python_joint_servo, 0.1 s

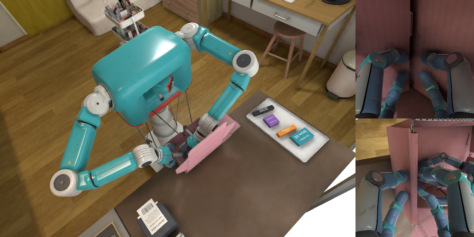R joints 50 67 -55 132 85 -59 28, 341 -149 835, 2 54 -84, 74 56 37, 40, tips 0 -22 123, 24 0 123, 0 32 123, -23 0 124. L joints 93 25 -104 98 100 -19 34, 365 -99 783, -10 -65 -75, -70 58 -42, 29, tips 0 21 123, 22 0 123, 0 -21 123, -19 0 122. Torso joints 362. Base. Camera 741 -309 1739, -49 28 -82, 66 74 -14
right.servo_j([0.880, 1.170, -0.960, 2.301, 1.487, -1.030, 0.488])
right.gripper.move(0.040)
right.move_thumb(0.000, -0.022, 0.123)
right.move_index(0.024, 0.000, 0.123)
right.move_middle(0.000, 0.032, 0.123)
right.move_ring(-0.023, 0.000, 0.124)
left.servo_j([1.616, 0.438, -1.808, 1.719, 1.742, -0.325, 0.591])
left.gripper.move(0.029)
left.move_thumb(0.000, 0.021, 0.123)
left.move_index(0.022, 0.000, 0.123)
left.move_middle(0.000, -0.021, 0.123)
left.move_ring(-0.019, 0.000, 0.122)
torso.move(0.362)
base.move(0.000, 0.000, 0.000)

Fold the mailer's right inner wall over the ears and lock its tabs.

right.servo_j([0.720, 1.230, -0.880, 2.256, 1.649, -0.824, 0.225])
right.gripper.move(0.029)
right.move_thumb(0.000, -0.017, 0.121)
right.move_index(0.017, 0.000, 0.120)
right.move_middle(0.000, 0.023, 0.121)
right.move_ring(-0.015, 0.000, 0.120)
left.servo_j([1.605, 0.431, -1.812, 1.709, 1.740, -0.326, 0.583])
left.gripper.move(0.040)
left.move_thumb(0.000, 0.031, 0.125)
left.move_middle(0.000, -0.023, 0.124)
left.move_ring(-0.038, 0.000, 0.127)
